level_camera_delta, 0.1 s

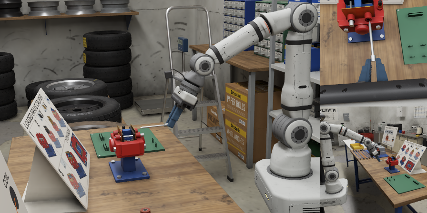R 23 453 1446, -49 87 -11, -24 -1 97, 10. Base. Camera 589, -1 26 96, 100 3 0

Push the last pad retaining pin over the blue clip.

R498509496499500500490 B500500500
